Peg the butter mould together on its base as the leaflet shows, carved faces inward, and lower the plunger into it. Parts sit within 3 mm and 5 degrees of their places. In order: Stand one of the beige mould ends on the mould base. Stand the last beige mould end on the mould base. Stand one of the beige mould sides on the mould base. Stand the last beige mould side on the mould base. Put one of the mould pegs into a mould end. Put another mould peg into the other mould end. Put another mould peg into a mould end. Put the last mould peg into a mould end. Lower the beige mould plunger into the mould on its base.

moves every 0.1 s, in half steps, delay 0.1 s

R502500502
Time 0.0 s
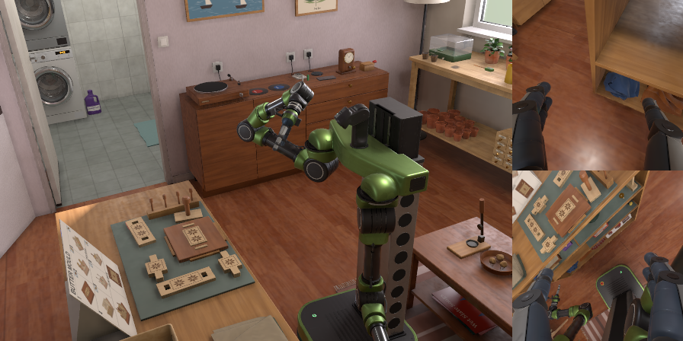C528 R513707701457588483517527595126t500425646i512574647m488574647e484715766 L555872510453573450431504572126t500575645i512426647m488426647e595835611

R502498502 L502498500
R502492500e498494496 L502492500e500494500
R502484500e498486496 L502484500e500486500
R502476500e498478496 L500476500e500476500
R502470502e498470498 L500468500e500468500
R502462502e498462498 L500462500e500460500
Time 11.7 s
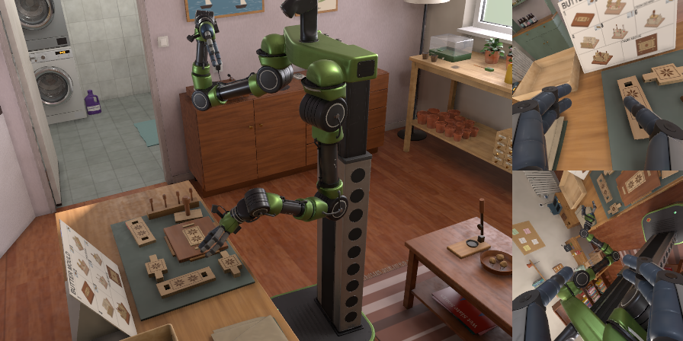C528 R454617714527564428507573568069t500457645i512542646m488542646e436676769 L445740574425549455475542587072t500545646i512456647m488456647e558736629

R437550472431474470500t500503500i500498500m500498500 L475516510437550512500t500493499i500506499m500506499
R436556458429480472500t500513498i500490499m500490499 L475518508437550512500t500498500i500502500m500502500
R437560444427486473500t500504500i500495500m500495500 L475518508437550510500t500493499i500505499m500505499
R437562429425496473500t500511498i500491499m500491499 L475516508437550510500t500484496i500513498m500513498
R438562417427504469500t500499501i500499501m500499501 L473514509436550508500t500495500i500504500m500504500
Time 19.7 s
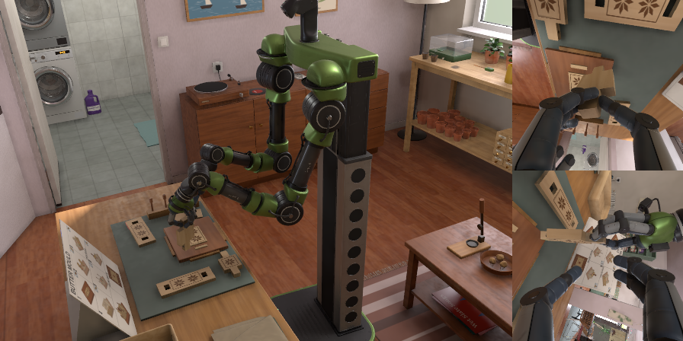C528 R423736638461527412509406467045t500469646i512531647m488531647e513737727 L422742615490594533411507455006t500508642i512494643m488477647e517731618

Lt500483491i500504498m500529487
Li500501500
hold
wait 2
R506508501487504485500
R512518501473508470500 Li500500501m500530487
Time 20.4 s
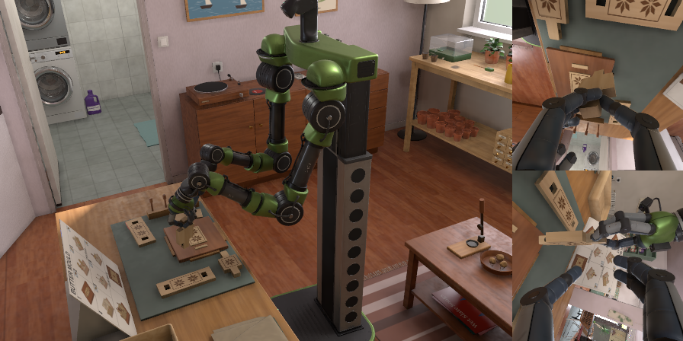C528 R423736637461527412509406467045t500469646i512531647m488531647e512737726 L422742615491594534411507455004t500509642i512498641m488477647e517731617

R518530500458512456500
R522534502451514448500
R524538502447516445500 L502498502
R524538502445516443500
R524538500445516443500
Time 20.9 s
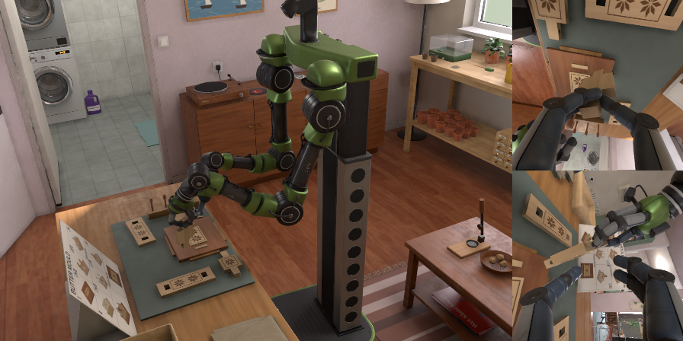C528 R426742637459514410478403495045t500469646i512531647m488531647e518736730 L422742615491594534411507455005t500509642i512497642m488477647e517731617

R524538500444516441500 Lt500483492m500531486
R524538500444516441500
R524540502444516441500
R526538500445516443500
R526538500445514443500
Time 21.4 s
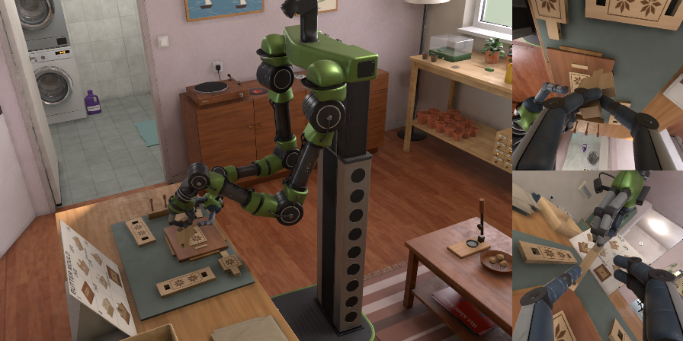C528 R431750637450496413442428537045t500469646i512531647m488531647e524736733 L422742615491594534411507455005t500509643i512497642m488478647e517731617

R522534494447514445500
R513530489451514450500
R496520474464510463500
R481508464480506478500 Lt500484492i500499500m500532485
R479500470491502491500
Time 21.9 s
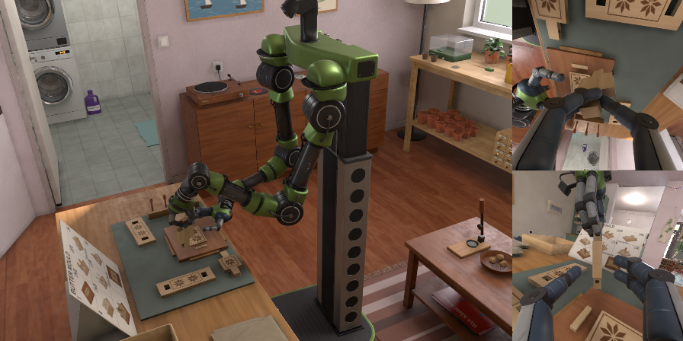C528 R434757635438487423427473563045t500469646i512531647m488531647e525736735 L422742615491594533411507455005t500509643i512497642m488478647e517731617

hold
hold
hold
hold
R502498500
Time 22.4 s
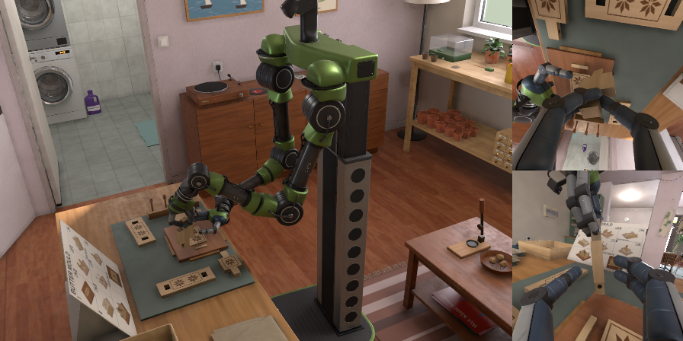C528 R431757631437486424427478565045t500469646i512531647m488531647e521736733 L422742615491594534411507455005t500509643i512497642m488478647e517731617

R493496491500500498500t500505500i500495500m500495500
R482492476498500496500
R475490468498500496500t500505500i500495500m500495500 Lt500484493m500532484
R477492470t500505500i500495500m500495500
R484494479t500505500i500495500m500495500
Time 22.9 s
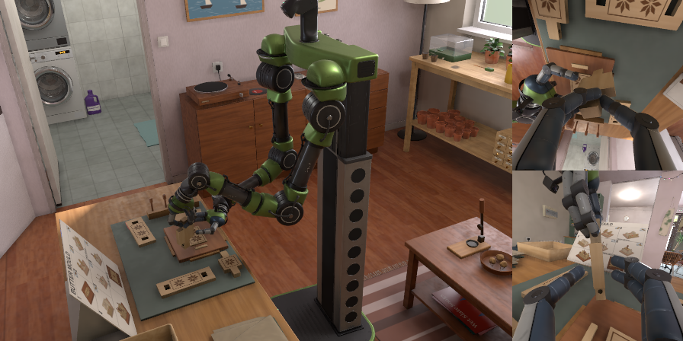C528 R428756628436487424427480565036t500473646i512526647m488526647e518736731 L422742615491594534411507455005t500509643i512497642m488478647e517731617

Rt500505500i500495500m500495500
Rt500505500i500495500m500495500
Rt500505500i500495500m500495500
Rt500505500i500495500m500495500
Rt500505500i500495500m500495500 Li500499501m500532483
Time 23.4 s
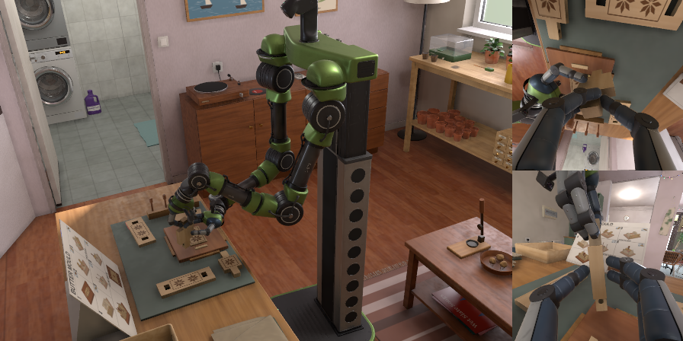C528 R426755625436487424427480565022t500480646i512520647m488520647e516737729 L422742615491594534411507455006t500510643i512496642m488478647e517731617

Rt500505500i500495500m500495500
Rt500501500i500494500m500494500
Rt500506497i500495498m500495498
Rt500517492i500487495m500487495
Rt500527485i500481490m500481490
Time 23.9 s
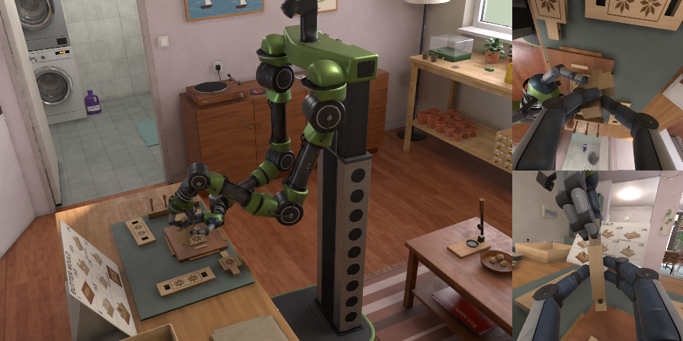C528 R426755625436487424427480565015t500483646i512515647m488515647e516737729 L422742615491594533411507455006t500510643i512496643m488479646e517731617

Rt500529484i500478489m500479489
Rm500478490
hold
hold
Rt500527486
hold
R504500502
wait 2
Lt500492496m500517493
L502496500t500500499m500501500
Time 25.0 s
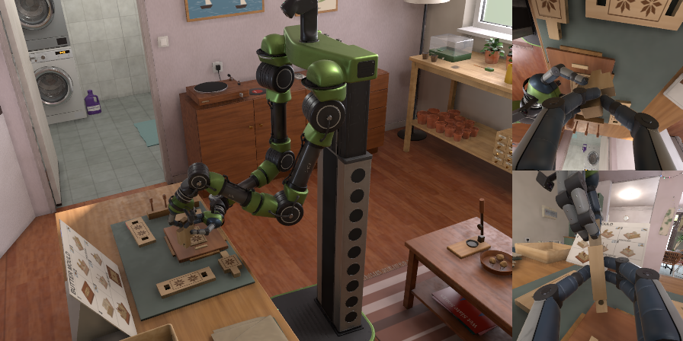C528 R426755625436487424427480565012t500486644i512514646m488514646e516737729 L422742615491594534411507455006t500510644i512496643m488479646e517731617

Lt500502500i500498500m500499500
Lt500503500i500497500m500498500
L502490498t500503500i500496500m500497499
L504482496t500510501i500486502m500494500
L503474492t500521501i500475502m500484499
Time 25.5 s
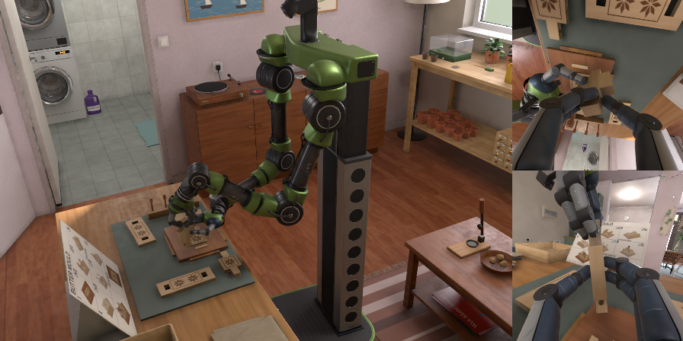C528 R426756625436487424427480565012t500486644i512514646m488514646e516737729 L422741615490594534411507455014t500514644i512492643m488474647e517731617

R502498502502500498500 L505472491t500526501i500466502m500475499
R502496504505502489500 L509468489498500498500t500529501i500467502m500473500
R505494508508504481500 L515468489t500527501i500471501m500475500
R507494509511508471500 L529480487494502499500m500487500
R507494511515508464500 L541496490490502497500m500497500
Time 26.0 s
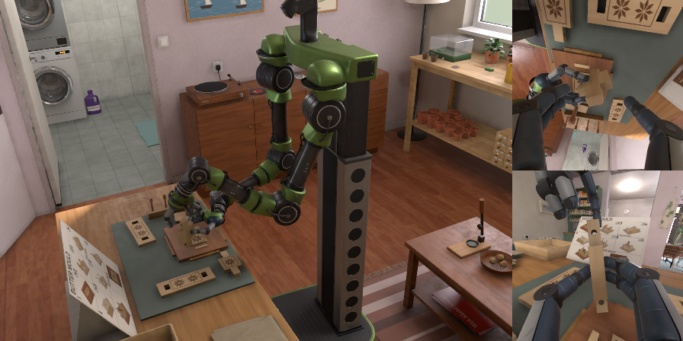C528 R427756626434494425426484565012t500486644i512514646m488515646e517736730 L424735612491594533411507455088t500551646i512450647m488442647e515730616

R507494511516510460500 L552514493488502497500m500503500
R507492511516510460500 L554524497488502497500
R507494511516510460500 L554532499487502495500
R505494514516510460500 L552534499487502495500
R505494514518510460500 L550536499486504495500
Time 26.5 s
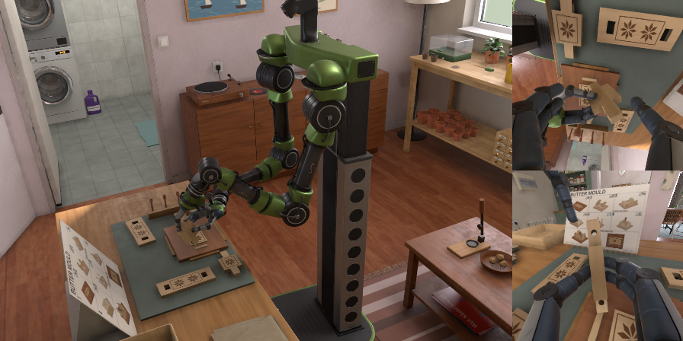C528 R428755628432523430428497569012t500486644i512514646m488515646e521736733 L434739611493597524411505455097t500557646i512444647m488443647e523733618

R505494512518510458500 L550538499486504497500
R505494512518510458500 L550538501486502497500
R505494512518510458500 L550538501488502497500
R505496514518510460500 L550538501488502497500
R503496512516512460500 L550540501488502497500
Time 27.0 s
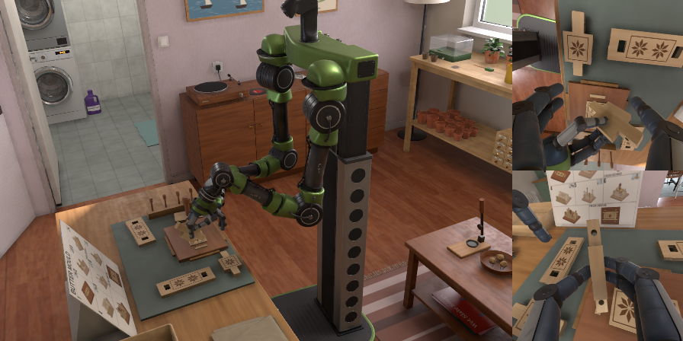C528 R429755631439552440434509575012t500486644i512514646m488515646e519736732 L445747610496599515410503457097t500557646i512444647m488443647e535735621

R503496512516512458500 L548540502487502495500
R505496512518510458500 L548542502487502495500
R505494514518510458500 L546542502488504497500
R503494514518510460500 L542544500488504497500
R503496514518510460500 L538546500490502499500
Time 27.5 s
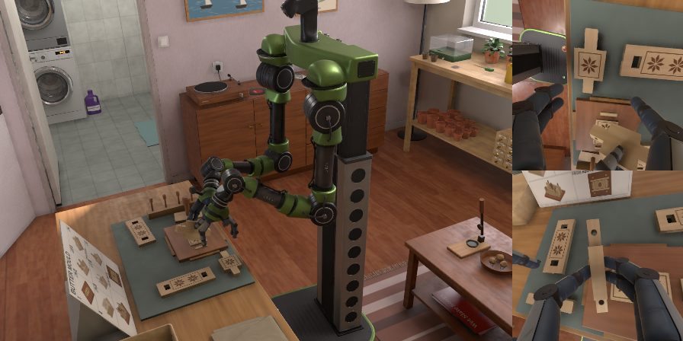C528 R430755634454575453444517581012t500486644i512514646m488515646e513737727 L455757610499600505409501459097t500557646i512444647m488443647e548737623

R503494512518510460500 L534546501492500499500
R503496512518510460500 L524546502494500499500
R503500512516510460500 L516546501
R503512510513508465500 L508544501
R501524510509506469500 L506540501
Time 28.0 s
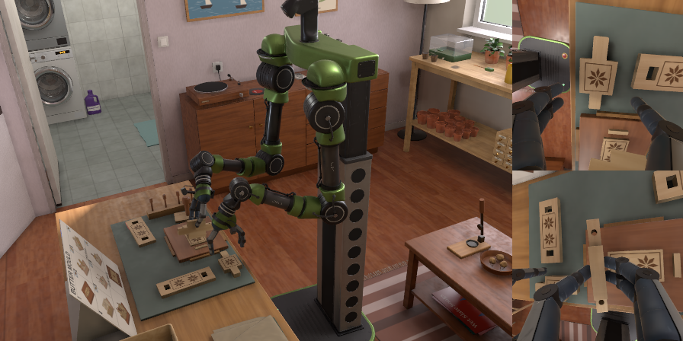C528 R431755637476591466457521588012t500486644i512514646m488515646e504736720 L460767610500600500409500459097t500557646i512444647m488443647e558736624

R501536508504504480500 L504534502
R501542508499502488500t500526487i500477489m500477489 L504530502
R502532504 L502520502
L502510500
hold
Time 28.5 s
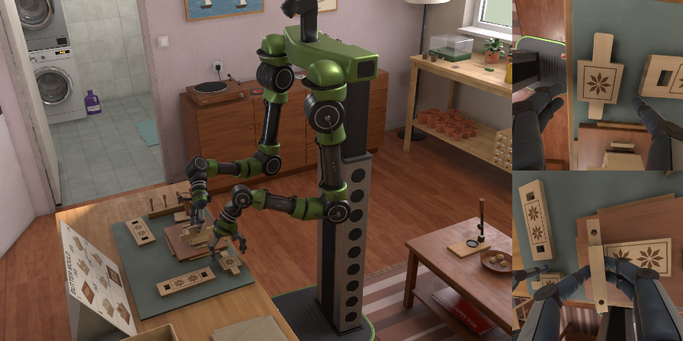C528 R431763638487594468461525589012t500486644i512514646m488515646e501735719 L461773610500600500409500459097t500557646i512444647m488443647e561736624

L502500500
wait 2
R500504502502500500500
R498508500504500500500
R498510500504500500500
R500510500
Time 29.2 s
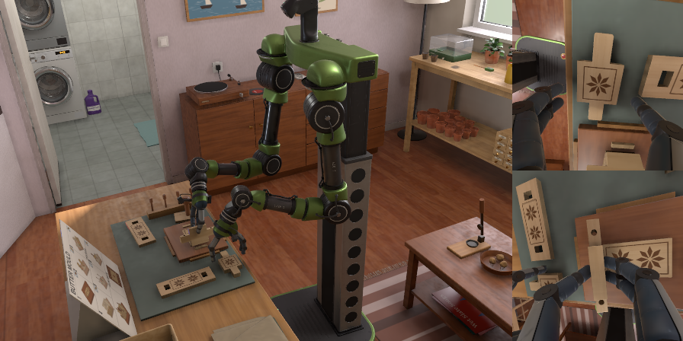C528 R430764638487594469461524589012t500486644i512514646m488515646e501735718 L461774610500600500409500459097t500557646i512444647m488443647e561736624

R500506502504500502500
R500502502506500503500
R504498498515500507500
R507498489521500510500
R509498485527500514500
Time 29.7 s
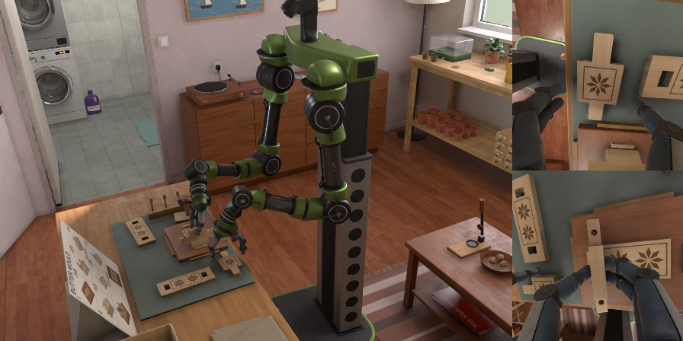C528 R430766638486595473461520590012t500486644i512514646m488514646e500735718 L461774610500600500409500459097t500557646i512444647m488443647e561736624

R510500483529500513500
R509502485525500512500
R507504489519500508500
hold
R504500498
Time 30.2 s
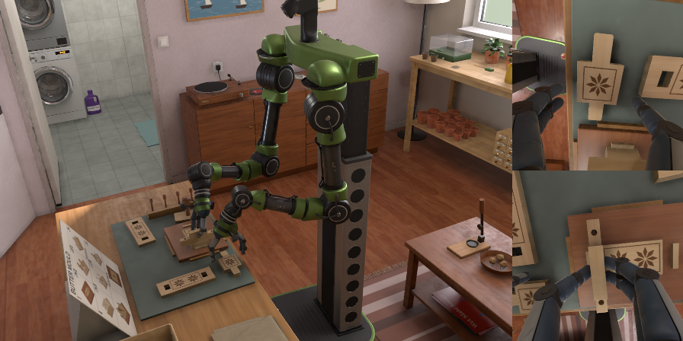C528 R431766635477597491460499592012t500486644i512514646m488515646e498734713 L461774610500600500409500459097t500557646i512444647m488443647e561736624

hold
hold
hold
R502500502t500513494i500488495m500488495 L500520502t500497500i500505500m500504500
Rt500500499i500499500m500499500 L500540502498502500500
Rt500499500i500501500m500501500 L502544502m500504500
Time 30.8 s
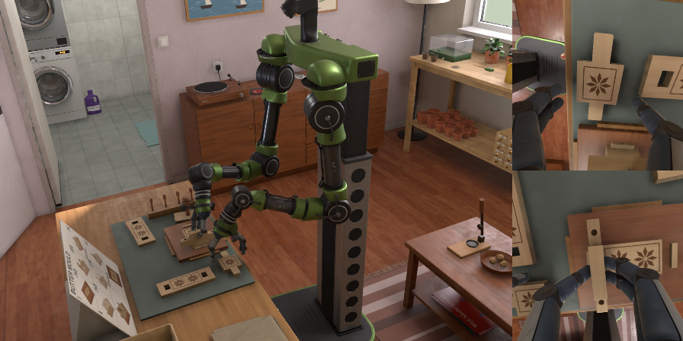C528 R432766635477597493460497592012t500486644i512514646m488515646e498734712 L461774610500600500409500459096t500557646i512444647m488443647e561736624

R502496502t500498500i500503500m500503500 L502534500t500497500i500505500m500504500
R502488502t500497500i500504500m500504500 L502520500t500497500i500505500m500504500
R502478502t500492500i500509500m500508500 Li500505500m500504500
R500468502t500486501i500513500m500513500 Lt500497500i500505500m500504500
R500462502 Lt500497500i500505500m500505500
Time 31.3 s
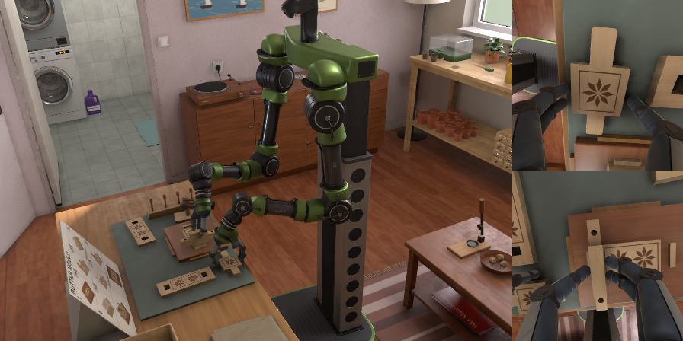C528 R432765635477597493460497592022t500481645i512519647m488519647e498734712 L461781610500600499408500460085t500553646i512452647m488449647e562736624

R500454504498502502500 Lt500497500i500501500m500505500
R499448508494502503500 Lt500496500m500505500
R497444516491504507500 Lm500505500
R494444525487506509500 Lt500496500m500500499
R495446531483508512500 Lt500496500
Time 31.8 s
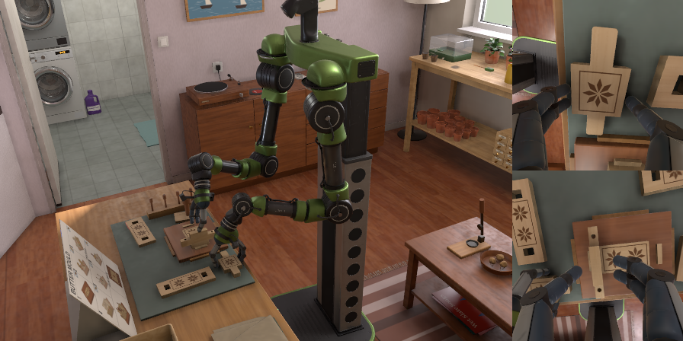C528 R431755636475596490461499592044t500469646i512530647m488530647e497734712 L461781610500600499408500460079t500549646i512454647m488454647e562736624

R493450533481508512500
R493456533481508512500 Lt500496500m500500501
R491460533481508514500 Lt500496500m500500501
R491464533481508514500 Lt500496500
R493466533479508514500 L500496502t500496500
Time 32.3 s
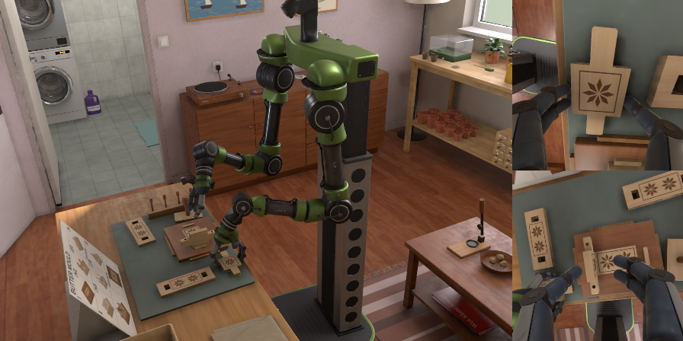C528 R429745642466592480467508594045t500469646i512530647m488530647e502735718 L461781610500600499408500460075t500545646i512453647m488453647e562736624

R493470533479510514500 L502478502t500495500
R493472533481510514500 L500456502
R491474533481510512500 L497430506504498500500t500495500i500499500
R491474533481508514500 L487412511506494499500t500495500
R491476533479508514500 L466410525514484497500t500495500
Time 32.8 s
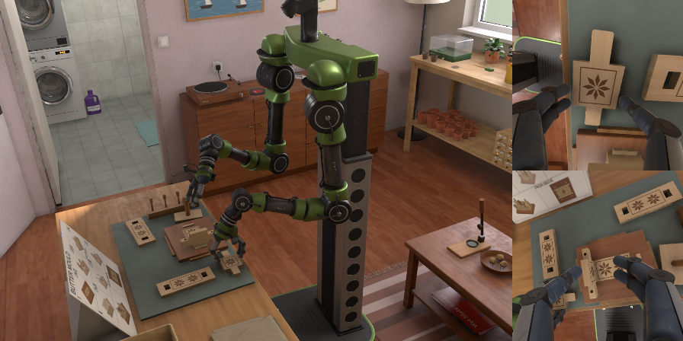C528 R427738649455584469472519594045t500469646i512530647m488530647e510736725 L460775610500600500409500460069t500539646i512454647m488454647e561736624

R493478533481508514500 L448420541524476494500t500495500
R491480533481508514500 L433436552530472493500t500495500
R491482533481508514500 L427450557531470491500t500494500
R493482533479508512500 L427458557531468493500t500494500
R495484533479510512500 L429462557531468493500t500494500
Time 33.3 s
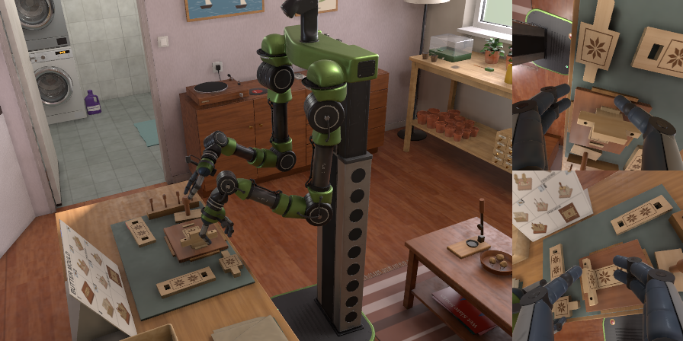C528 R424733656445574461474530592045t500469646i512530647m488530647e518736730 L449760619502599516416511446062t500532646i512453647m488454647e542736623

R495486533479510514500 L429466557533468493500t500494500
R495488531481510514500 L429466557533468493500t500494500
R493488531481508514500 L427466555531468493500t500494500
R491490531481508514500 L427466555531468493500t500494500
R491492533479508514500 L429468557531468493500t500494500
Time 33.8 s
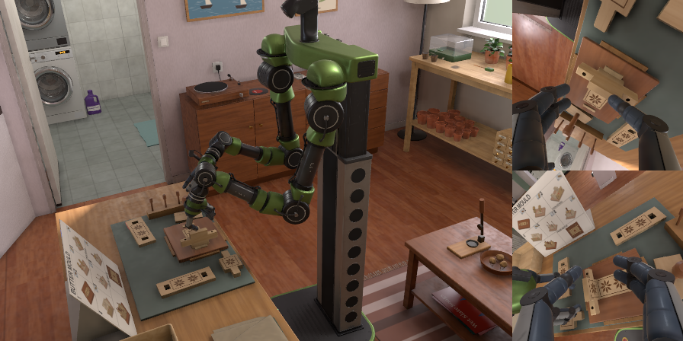C528 R423730662436562454477541588045t500469646i512530647m488530647e528735733 L434752632501592540433530433053t500523646i512453647m488454647e523733623

R491494533479510514500 L429468557532468495500t500494500
R493494531479510514500 L431468557532468495500t500494500
R493498529481510514500 L429468557532468495500t500494500
R488502527481508514500 L429468557531468493500t500494500
R484504526481508512500 L429468557531468493500t500494500
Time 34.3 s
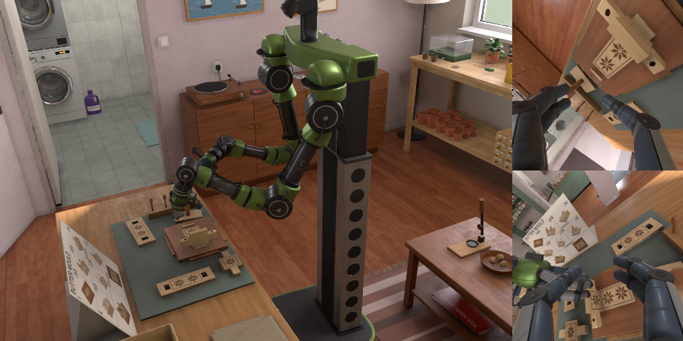C528 R420729669428548451478552583045t500469646i512530647m488530647e537733734 L417745645493580560451550428044t500514646i512453647m488454647e509727623

R480506520483508512500 L431468555531468493500t500494500
R477508512485508511500 L435470552532470495500t500498499i500501500
R472512501489506509500 L440472548528472495500t500489494i500510499m500510499
R467514489 L450476541524476496500t500497500i500503500m500503500
R466514481 L468482527i500505500m500505500
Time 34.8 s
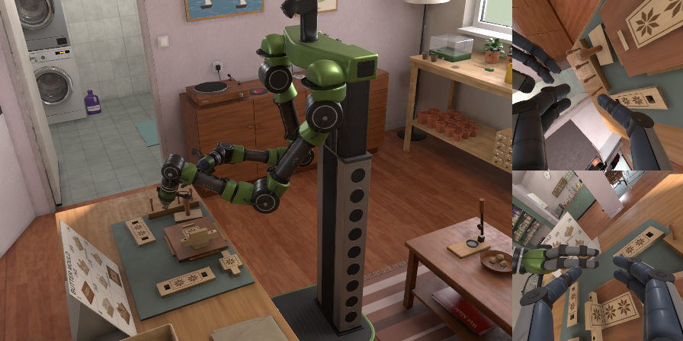C528 R415730673421536450478560577045t500469646i512530647m488530647e539733733 L402739657482565574471568433035t500506645i512455647m488455647e498721625

R470512481 L485490513508492499500i500505500m500505500
R481508486 Li500505500m500505500
Li500505500m500505500
Li500505500m500505500
Li500505500m500505500
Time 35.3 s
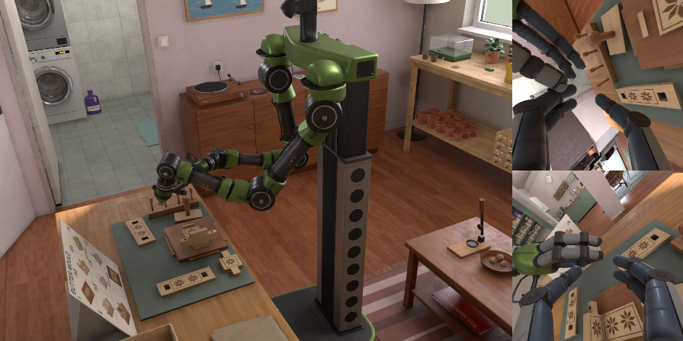C528 R409733669421534450478560577045t500469646i512530647m488530647e533735732 L397737661478561576476573435025t500505646i512462646m488463647e495720626

Li500505500m500505500
Li500505500m500505500
Li500505500m500505500
Li500505500m500505500
R502498498 L504498498i500505500m500505500
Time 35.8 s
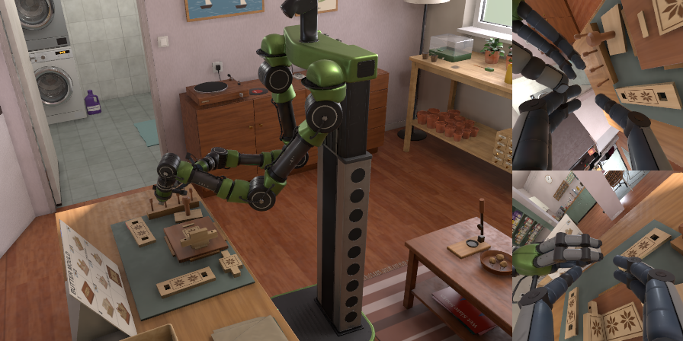C528 R409733669421535450478560577045t500469646i512530647m488530647e533735732 L398737661478561576476573435019t500505646i512469646m488470647e496720626

Li500505500m500505500
Li500505500m500505500
Li500505500m500505500
L502500500i500505500m500505500
Li500505500m500505500
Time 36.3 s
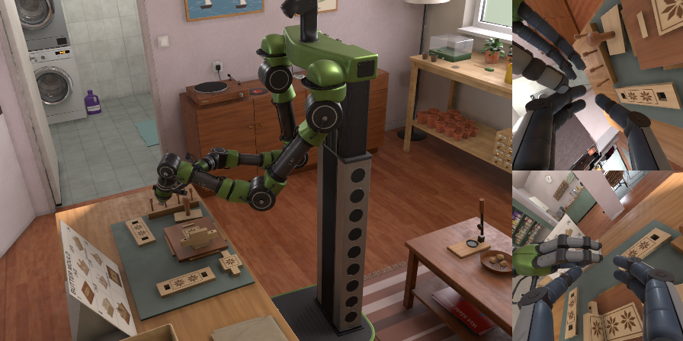C528 R409733669421535450478560577045t500469646i512530647m488530647e532735732 L398737660478561576476573435012t500505646i512476646m488477647e496720625

Li500505500m500505500
Li500505500m500505500
Li500505500m500505500
L501498494498502500500t500511500i500503500m500503500
L497494468490512503500t500520500i500493500m500493500
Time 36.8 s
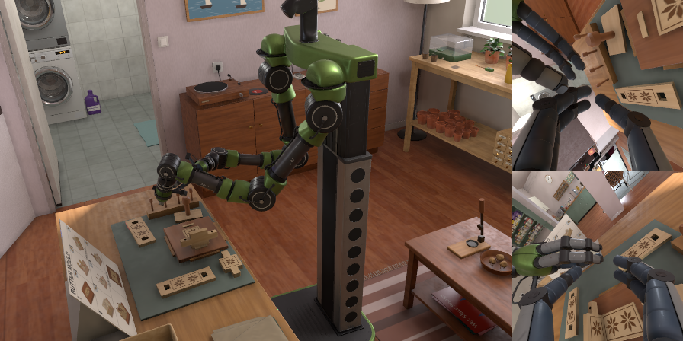C528 R409733669421535450478560577045t500469646i512530647m488530647e532735732 L398737660478561576476573435005t500505646i512483646m488484647e496720625

L496492438478524506500t500527500i500484500m500483500
L505494407465538509500t500528500i500476500m500476500
L522502390457546510500t500528499i500473500m500473500
L546510387451550511500t500527500i500472500m500472500
R504498500 L564516392451550511500t500519499
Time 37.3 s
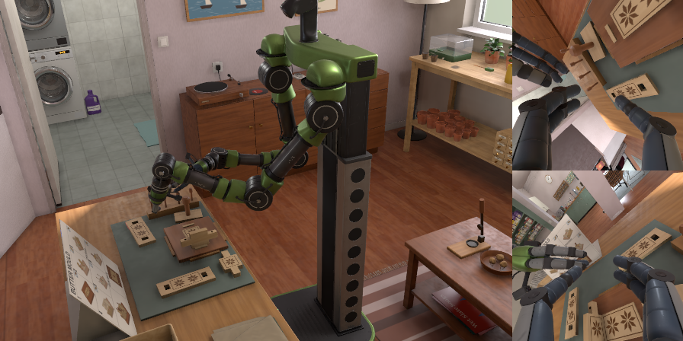C528 R409733669421535450478560577045t500469646i512530647m488530647e532735732 L398737647489572568460560430058t500538646i512463647m488463647e492717622

L584524404453548510500
L597530415455546508500m500496499
L606536430459544508500
L611538440461542508500
L616542447465538507500
